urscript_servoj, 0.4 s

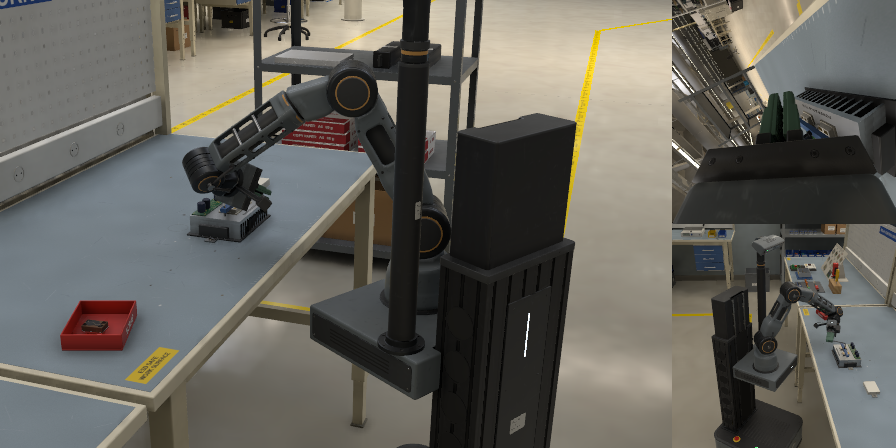R joints -49 21 105 135 -99 -127, 381 170 103, 17 -86 -48, -4 48 -87, 4. Torso joints 400. Base. Camera -1057 1195 700, 71 -61 -35, -65 -76 1
servoj([-0.8559, 0.3680, 1.8346, 2.3642, -1.7194, -2.2124])
rq_move(244)
set_torso([0.400])
set_base([0.000, 0.000, 0.0000])

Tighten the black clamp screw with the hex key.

servoj([-0.8246, 0.5344, 1.5719, 2.5311, -1.9266, -2.0859])
rq_move(255)
set_base([0.000, 0.000, 0.0004])
